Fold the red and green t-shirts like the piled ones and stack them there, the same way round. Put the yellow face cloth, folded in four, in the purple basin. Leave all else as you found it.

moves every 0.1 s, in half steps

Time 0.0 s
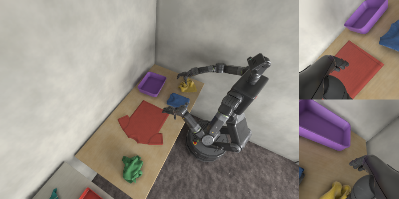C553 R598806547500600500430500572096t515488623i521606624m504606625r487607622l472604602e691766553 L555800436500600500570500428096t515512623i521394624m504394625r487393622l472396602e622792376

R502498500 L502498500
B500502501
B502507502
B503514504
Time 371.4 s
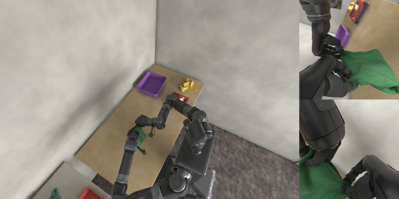C553 R486775398465592519415460534003t517531624i521548625m508548626r487547622l472549609e557765448 L476775371463590521455501411001t516458624i521441626m504443626r487447622l473446610e467746266

B488466498
B486461498
B484455497
B482450496
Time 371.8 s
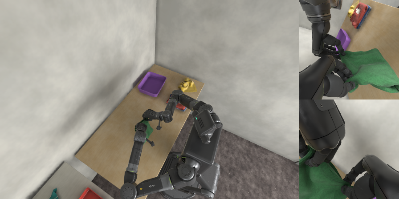C553 R501775412465592519415460535003t517531624i521548625m508548626r487547622l472549609e571765461 L491775385462590521454501411001t516458624i521441626m504443626r487447622l473446610e480746279

B481446496
B479442496
B478439496
B477437496
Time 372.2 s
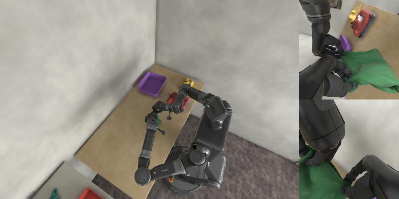C553 R522775432465592520415460536003t517531624i521548625m508548626r487547622l472549609e591765479 L512775405463590521453501412001t516458624i521441626m504443626r487447622l473446610e499746298

L504498500 B477435496
B477434495
B476432495
B476433495
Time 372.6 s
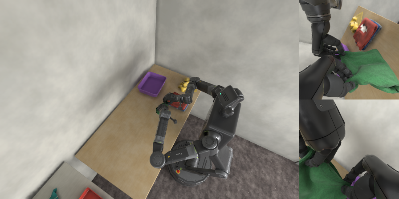C553 R546775455466592520416460537003t517531624i521548625m508549626r487547622l472549609e615765500 L535775428463590522452501413001t516458624i521441626m504443626r487447622l473446610e520746321

B476433496
B477435496
B478438496
B479442496
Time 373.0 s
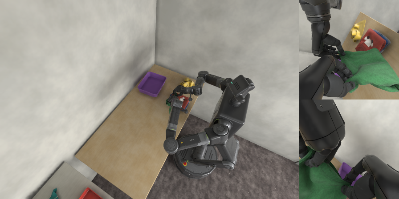C553 R569775476466592521417460538003t517531624i521548625m508549626r487547622l472549609e640765520 L558775449463590522450501413001t516458624i521441626m504443626r487447622l473446610e542746342

B480445496
B482449496
B484455497
B486461498
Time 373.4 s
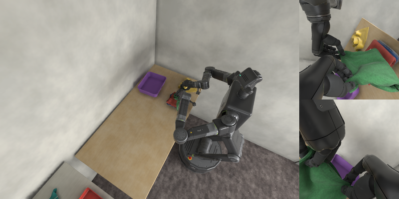C553 R588775492466592521417460539003t517531624i521548625m508549626r487547622l472549609e659765536 L576775465463590522450501414001t516458624i521441626m504443626r487447622l473446610e559746359

B488467498
B490473498
B493479498
B495486499
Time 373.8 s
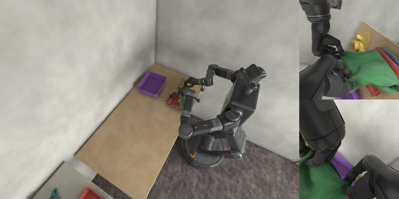C553 R597775499466592521417460539003t517531624i521548625m508549626r487547622l472549609e669765544 L585775473463590523449501414001t516458624i521441626m504443626r487447622l473446610e569746368

B498493500
hold
hold
hold
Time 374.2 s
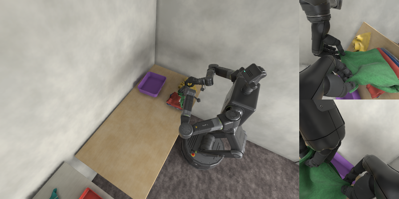C553 R597775500466592521417460539003t517531624i521548625m508549626r487547622l472549609e671765546 L585775473464590523449501414001t516458624i521441626m504443626r487447622l473446610e570746369

hold
hold
hold
hold
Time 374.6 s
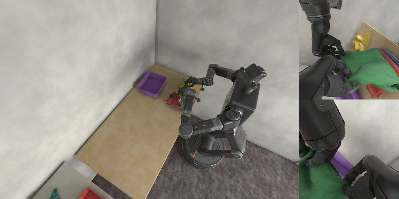C553 R597775500466592521417460539003t517531624i521548625m508549626r487547622l472549609e671765546 L586775473464590523449501414001t516458624i521441626m504443626r487447622l473446610e570746369

hold
hold
hold
hold
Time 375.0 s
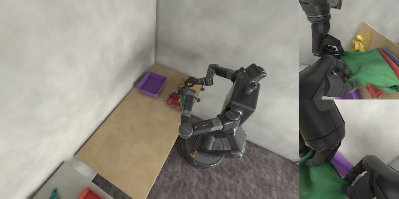C553 R597775500466592521417460539003t517531624i521548625m508549626r487547622l472549609e671765546 L585775473464590523449501414001t516458624i521441626m504443626r487447622l473446610e570746369

hold
hold
R504504512500496500500 L508504510500496500500
R504512526500492500500 L512512522500494500500
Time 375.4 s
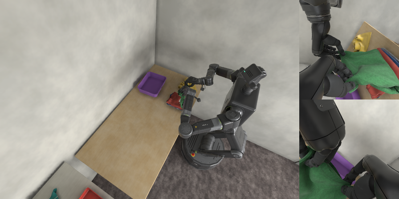C553 R597776501466592521416460538003t517531624i521548625m508549626r487547622l472549609e672765546 L586776474463590522451501413001t516458624i521441626m504443626r487447622l473446610e570747370

R504520532500490500500 L514518528500492500500
R504522528500490500500 L512520526500490500500
R502526518500492500500 L508524516500492500500
R500530510500494500500 L504528508500494500500
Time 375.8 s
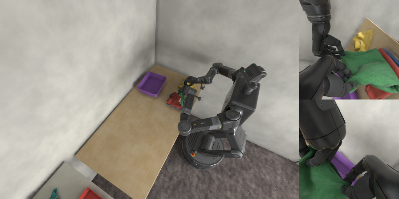C553 R597782507465592518414461532003t517531624i521548625m508549626r487547622l472549609e682765550 L588782479462591519456501410001t516458624i521441626m504443626r487447622l473446610e570750376

R500534504 L502532504500498498500
R500532502500500498500 L500534502498500498500
R496532502498500496500 L494534500498500496500
R492532504496500494500e502504498 L492532502498498494500
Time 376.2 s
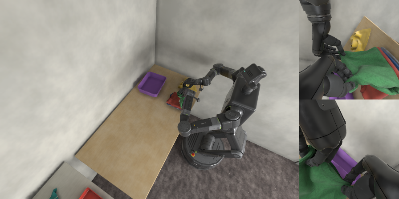C553 R596789508467593517413463532003t517531624i521548625m508549626r487547622l472549609e686768550 L587789480465592518457501410001t516458624i521441626m504443626r487447622l473446610e571754377

R486528506496500494500e498500500 L486528506496500494500
R482524510496500494500 L482524510496500494500
R478522510496500494500 L478524510498500492500
R478522512498500494500 L478524510498500492500
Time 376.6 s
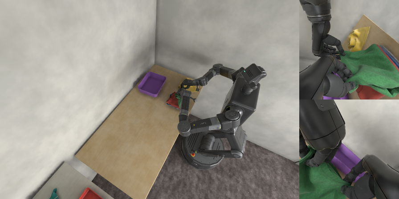C553 R592795510472595514411468533003t517531624i521548625m508548626r487547622l472549609e685768550 L583795482470594516457501410001t516458624i521441626m504443626r487447622l473446610e572756378

R478522512498500492500 L478524510496500494500
R480524510496500492500 L478524512496500494500
R480524510496500492500 L480524510496500492500
R480524510496500492500 L480524510496500492500
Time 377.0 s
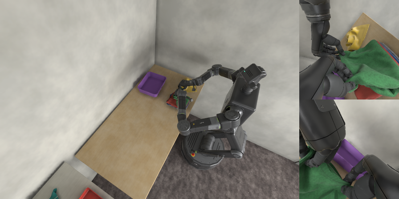C553 R587801512478597512409475534003t517531624i521548625m508548626r487547622l472549609e682769549 L578801485475596512456500410001t516458624i521441626m504443626r487447622l473446610e572757381

R482524510496500492500 L480524510496500492500
R482526510496500492500 L480526508496498492500
R480526510496500492500 L480526510496498492500
R480526508496500492500 L482526510496500492500
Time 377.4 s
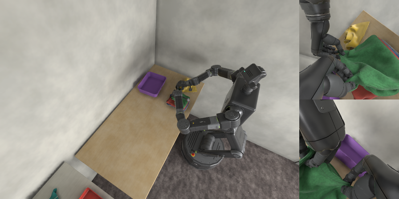C553 R583807515484598509408482534003t517531624i521548625m508548626r487547622l472549609e680769547 L574807487481598509457500410001t516458624i521441626m504443626r487447622l473446610e573759384

R482526510494500492500e484496496 L482526508496500490500
R482526508494500492500 L482526508496500490500
R482526510496500490500 L480528508496500490500
R482528508496500488500 L482528508496500490500
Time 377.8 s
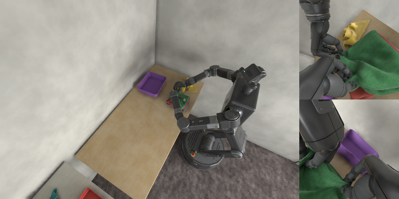C553 R579814517491600505407490535003t517530624i521548625m508548626r487547622l472549609e676769546 L570814489489599506457501410001t516458624i521441626m504443626r487447622l473446610e574762389

R484528508494500488500 L482528508494500490500
R486526508494500490500 L484526508494500490500
R490514504 L492514504
R498502500500500498500 L498504500
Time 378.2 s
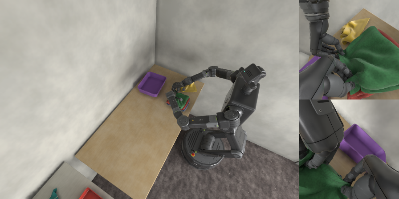C553 R576818518497600501406497535003t517530624i521547625m508548626r487547622l472549609e672770544 L567818491495600502457500410001t516458624i521441626m504443626r487447622l473446610e575764394

L502498498500500500500
L502498498
R502500500
hold
